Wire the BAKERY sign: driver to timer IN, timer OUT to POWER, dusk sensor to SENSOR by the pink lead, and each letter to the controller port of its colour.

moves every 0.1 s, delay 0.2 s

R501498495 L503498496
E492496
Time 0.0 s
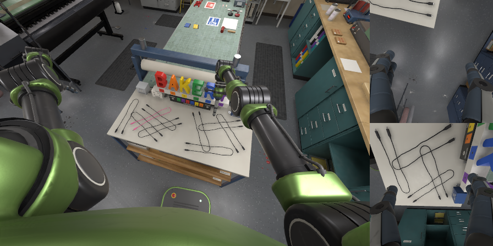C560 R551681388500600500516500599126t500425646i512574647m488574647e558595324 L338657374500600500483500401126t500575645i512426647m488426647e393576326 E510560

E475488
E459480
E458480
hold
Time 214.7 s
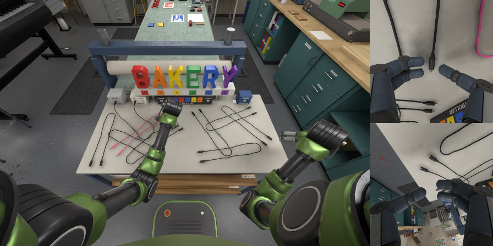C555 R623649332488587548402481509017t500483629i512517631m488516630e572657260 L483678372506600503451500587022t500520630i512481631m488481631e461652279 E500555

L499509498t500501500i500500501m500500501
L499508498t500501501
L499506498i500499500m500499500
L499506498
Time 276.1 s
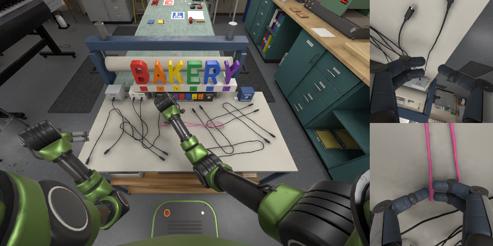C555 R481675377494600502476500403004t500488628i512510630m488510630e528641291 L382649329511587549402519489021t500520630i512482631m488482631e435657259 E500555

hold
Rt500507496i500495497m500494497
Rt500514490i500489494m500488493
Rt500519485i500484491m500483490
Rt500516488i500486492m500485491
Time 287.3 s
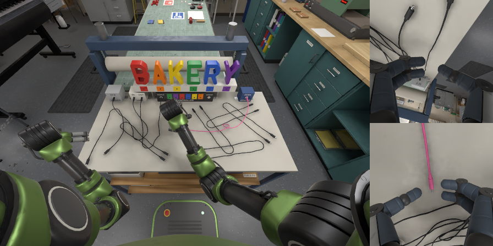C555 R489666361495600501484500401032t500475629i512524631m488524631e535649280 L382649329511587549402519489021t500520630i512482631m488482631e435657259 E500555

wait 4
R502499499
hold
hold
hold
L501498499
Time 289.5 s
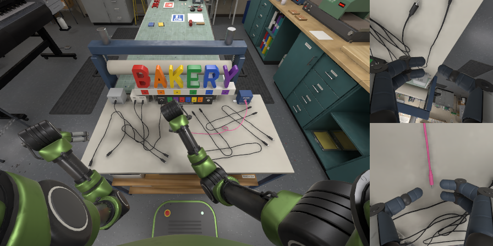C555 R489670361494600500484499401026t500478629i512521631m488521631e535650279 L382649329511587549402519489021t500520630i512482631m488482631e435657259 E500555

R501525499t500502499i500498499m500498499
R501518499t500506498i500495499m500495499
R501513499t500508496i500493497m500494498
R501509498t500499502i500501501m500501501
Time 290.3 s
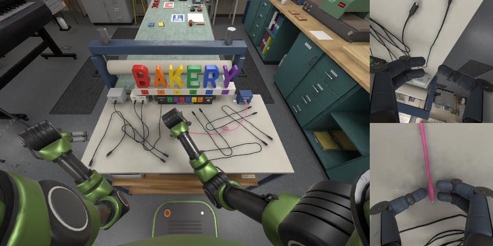C555 R489682361494600501484500401015t500484628i512516630m488517630e538652276 L382649329511587549402519489021t500520630i512482631m488482631e435657259 E500555

Rt500495502i500503501
Rt500495503
Rt500494503i500504502
Rt500494504
Rt500493504
R502505499t500493505i500504503
Rt500492505i500504503
Ri500505503
R502506499t500492505
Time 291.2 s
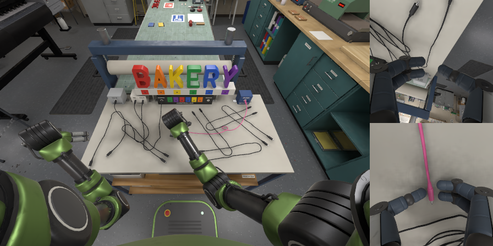C555 R489682361494600502484501401018t500483628i512517630m488518630e538652276 L381649330511587549402519489021t500520630i512482631m488482631e435657260 E500555

R502507498t500499504i500499502m500496500
Rt500502502i500496501m500495500
Rt500503501
Rt500504501i500495500m500495500
Ri500496500m500495500
R501507497t500503502i500496501
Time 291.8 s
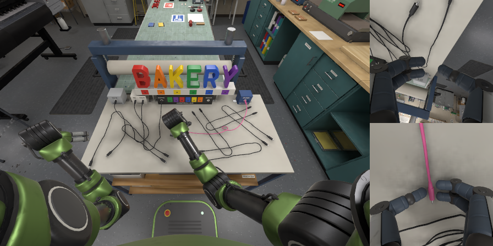C555 R489682361494600502484502401013t500484628i512515630m488514630e538652276 L381649330511587549402519489021t500520630i512482631m488482631e435657260 E500555

Rt500503502i500496501m500495500
Rt500498502i500496501m500501500
Rt500499500i500501500m500499499
Rt500503499i500498499m500496498
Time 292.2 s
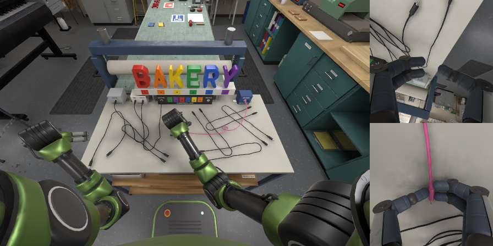C555 R489682361494600502484501401005t500489628i512511630m488510631e538652276 L381649330511587549402519489021t500520630i512482631m488482631e435657260 E500555

Rt500506498i500497498m500494497
Ri500496499
hold
Rm500495498
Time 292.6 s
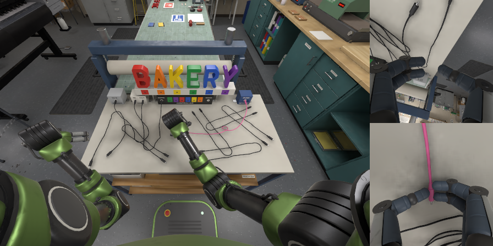C555 R489682361494600502484501401003t500489627i512510629m488510630e538652276 L381649330511587549402519489021t500520630i512482631m488482631e435657260 E500555

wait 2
R501503498t500503499i500497500
R501500499t500503500i500498500m500496499
R501497499t500502500
R500495500
hold
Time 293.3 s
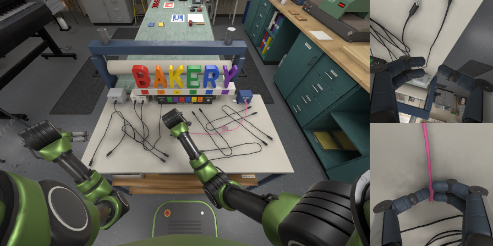C555 R489682361494600502484501401003t500489627i512509629m488509630e538652276 L381649330511587549402519489021t500520630i512482631m488482631e435657260 E500555

Rt500502500i500499500m500497499
Ri500499500
R501498499m500498499
Rt500502499i500498499m500497498
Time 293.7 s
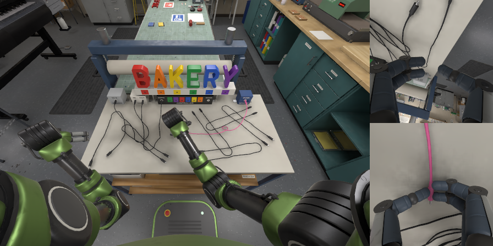C555 R489681361494600501484500401003t500489628i512509630m488508631e538652276 L382649329511587549402519489021t500520630i512482631m488482631e435657259 E500555

hold
Rt500503498i500497499m500496498
Rt500504498
Ri500497499m500495498
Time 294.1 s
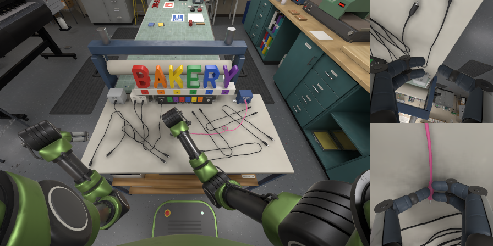C555 R489681361494600501484500401002t500490628i512509630m488508631e538652276 L382649329511587549402519489021t500520630i512482631m488482631e435657259 E500555

Rt500504498i500496498m500495497
Rt500505498m500494497
Rt500506497m500494496
Ri500495497m500493496
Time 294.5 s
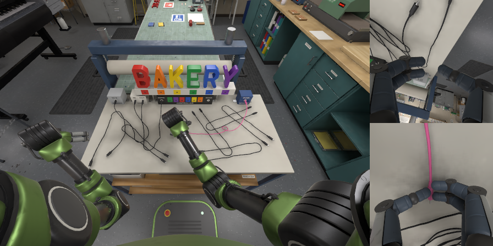C555 R489681361494600501484500401001t500490628i512509630m488508631e538652276 L382649329511587549402519489021t500520630i512482631m488482631e435657259 E500555

Rt500507496
hold
Rt500508496i500494497m500492495
hold
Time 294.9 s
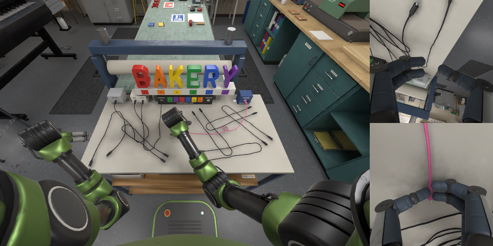C555 R489681361494600501484500401001t500490628i512508630m488508631e538652276 L382649329511587549402519489021t500520630i512482631m488482631e435657259 E500555

Rt500509495i500493496m500491494
R501500499
hold
Rt500510493i500492495m500489493
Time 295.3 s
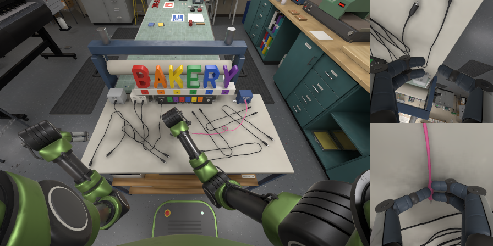C555 R489681361494600501484500401001t500491628i512508630m488508631e538652276 L382649329511587549402519489021t500520630i512482631m488482631e435657259 E500555

hold
R501501499
Rt500511493i500491495m500488493
hold
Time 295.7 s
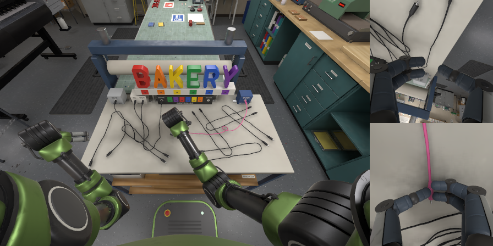C555 R489681361494600501484500401000t500491628i512508630m488508631e538652276 L382649329511587549402519489021t500520630i512482631m488482631e435657259 E500555

Rt500512492i500490494m500487492
hold
Rt500513491i500489494m500486491
hold
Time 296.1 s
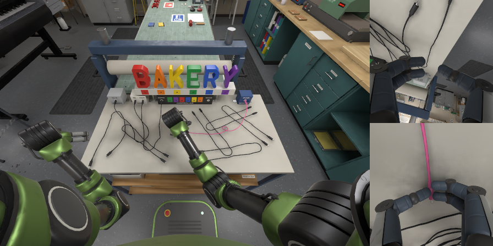C555 R489681361494600501484500401000t500491628i512508630m488508631e538652276 L382649329511587549402519489021t500520630i512482631m488482631e435657259 E500555

hold
Rt500514490i500488492m500485489
R501500498t500510493i500491495m500489493
R501497498t500503498i500497498m500496498
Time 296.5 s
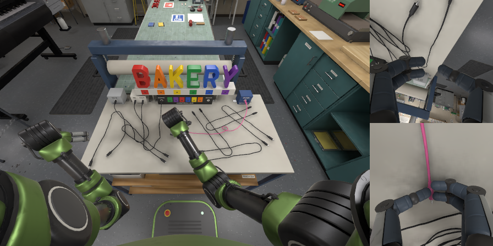C555 R489681361494600501484500401000t500491628i512508630m488508631e538652276 L382649329511587549402519489021t500520630i512482631m488482631e435657259 E500555

R500494499t500499500i500501500m500501500
R500494499t500497500i500503500m500503500
R500493500t500499500i500501500m500501500
R501486499t500493501i500507501m500508500
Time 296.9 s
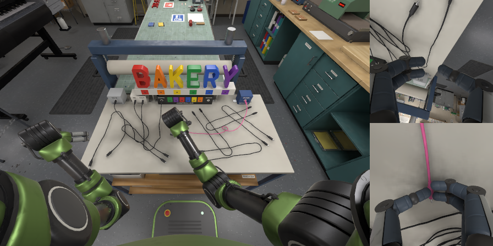C555 R489680361494600501483500401000t500491628i512508630m488508631e538652276 L382649329511587549402519489021t500520630i512482631m488482631e435657259 E500555

R501479499t500486501i500515500m500514499
R501481499t500487501
Rt500491501i500510500
hold
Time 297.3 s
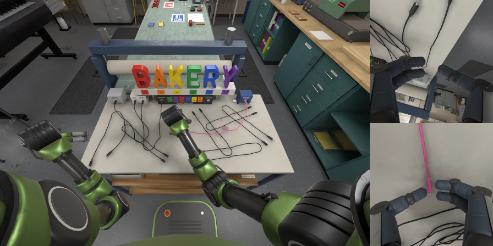C555 R489676361494600501484500401020t500481629i512517630m488518631e537651277 L382649329511587549402519489021t500520630i512482631m488482631e435657259 E500555

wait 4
R501499500
R501498500
hold
hold
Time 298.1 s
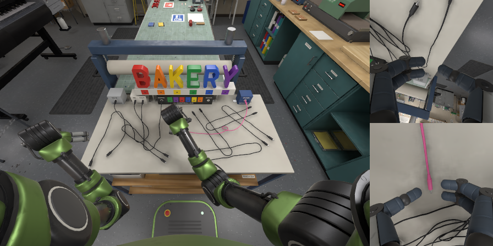C555 R489674361494600501484500401032t500475629i512524630m488524630e536651277 L382649329511587549402519489021t500520630i512482631m488482631e435657259 E500555

hold
R501508500t500505500i500495500m500495500
R502517501
R502521501t500505500i500495500m500495500
R502519501t500502499i500499499m500499499
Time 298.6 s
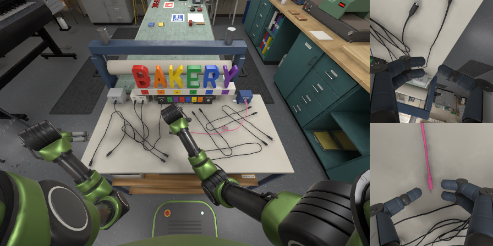C555 R489674361494600501484500401030t500476629i512523630m488523630e536651278 L382649329511587549402519489021t500520630i512482631m488482631e435657259 E500555

R501514500500500501500t500505498i500496499m500496499
R501510499t500502499i500499500m500499500
R501508498t500505498i500496499m500496499
R501507498t500498501i500501501m500501501
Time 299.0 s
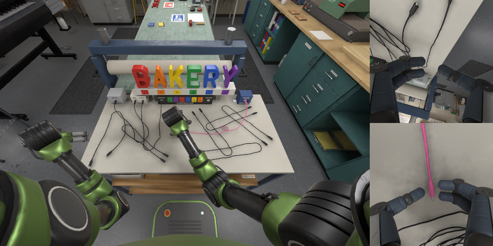C555 R490680362494600501484500401021t500481629i512519630m488519630e537651276 L382649329511587549402519489021t500520630i512482631m488482631e435657259 E500555

R501506498i500501501m500501501
R501506498t500496503
Rt500496503
R502506498t500495503i500503502
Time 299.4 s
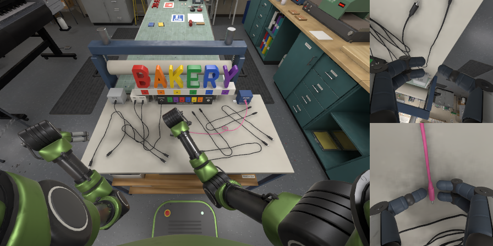C555 R490682362494600501484500401016t500484627i512516629m488517630e538652276 L381649329511587549402519489021t500520630i512482631m488482631e435657259 E500555

Rt500495504
Rt500494505i500504503
Rt500493505
hold
Rt500492505i500505503
hold
Rt500499504i500499502m500496500
Rt500502502i500497501m500495500
Rt500503502i500496501m500495500
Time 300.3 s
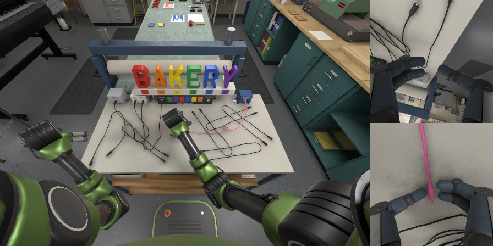C555 R490682362494600502484501401017t500483628i512517630m488518631e538652276 L382649330511587549402519489021t500520630i512482631m488482631e435657260 E500555

Rt500504501i500495500m500495500
Ri500496501m500495500
Rt500503502i500496501m500495500
Rt500498502i500496501m500495500
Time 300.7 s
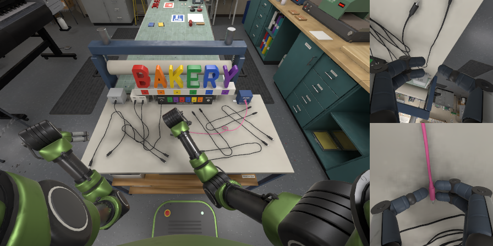C555 R490682362494600502484501401009t500487628i512513630m488513631e538652276 L382649330511587549402519489021t500520630i512482631m488482631e435657259 E500555

R501507497i500501501m500499500
Rt500501500i500500499m500498498
R501507498t500504498i500499499m500497497
Rt500505498i500497499m500495497
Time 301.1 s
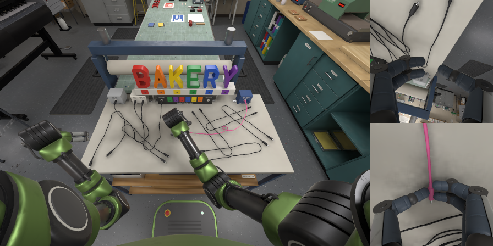C555 R490682362494600502484501401005t500488628i512510630m488509631e538652276 L381649330511587549402519489021t500520630i512482631m488482631e435657260 E500555

hold
hold
hold
R501503498m500496498
